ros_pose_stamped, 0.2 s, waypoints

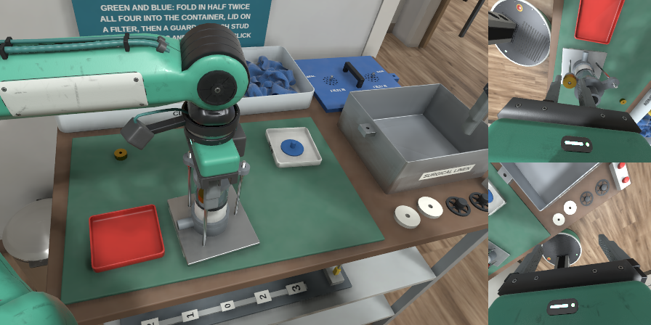R 570 -220 259, 0 0 -100, 0 -100 0, 110. L 407 240 178, -1 -1 -100, 90 43 -1, 32. Base. Camera 77 190 591, 70 1 -72, 13 -98 12
right_pose: {position: {x: 0.5704, y: -0.2204, z: 0.2594}, orientation: {x: 1.000, y: 0.000, z: -0.001, w: 0.000}}
right_gripper: {position: 0.1100}
left_pose: {position: {x: 0.4068, y: 0.2400, z: 0.1776}, orientation: {x: 0.535, y: 0.845, z: -0.008, w: 0.001}}
left_gripper: {position: 0.0321}
base: {forward: 0.0000, left: 0.0000, turn_left: 0.000}

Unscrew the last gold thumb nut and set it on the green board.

right_pose: {position: {x: 0.5707, y: -0.2204, z: 0.2594}, orientation: {x: 1.000, y: 0.000, z: -0.001, w: 0.000}}
left_pose: {position: {x: 0.4071, y: 0.2412, z: 0.1772}, orientation: {x: 0.722, y: 0.692, z: -0.005, w: 0.004}}
base: {forward: 0.0000, left: 0.0002, turn_left: 0.000}
